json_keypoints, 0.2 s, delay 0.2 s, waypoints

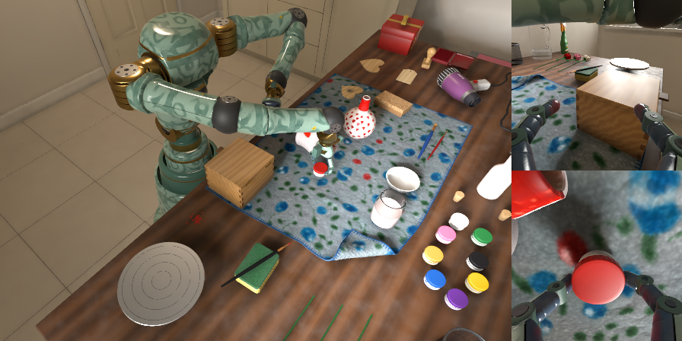R 509 74 776, 0 0 -100, 97 -24 0, 33, tips 0 -21 96, 0 23 96. L 338 49 880, 47 -88 -7, -88 -47 0, 57, tips 0 35 96, 0 -34 96. Camera 751 -527 1463, -41 52 -75, 79 62 0
{"right": {"points": [509.3, 74.5, 896.4, 483.6, 80.6, 776.4, 534.7, 67.9, 776.3], "thumb": [0.0, -21.0, 95.5], "index": [0.0, 22.6, 96.2]}, "left": {"points": [281.3, 154.8, 887.6, 303.8, 31.0, 879.4, 372.0, 67.6, 879.7], "thumb": [0.0, 34.7, 96.4], "index": [0.0, -33.6, 96.5]}}

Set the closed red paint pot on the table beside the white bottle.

{"right": {"points": [509.2, 74.4, 894.3, 490.5, 79.2, 774.3, 528.4, 69.5, 774.4], "thumb": [0.0, 9.1, 79.0], "index": [0.0, -18.8, 69.3]}, "left": {"points": [281.0, 155.0, 886.8, 303.3, 31.2, 878.4, 371.8, 67.9, 878.7], "index": [0.0, -33.7, 96.5]}}
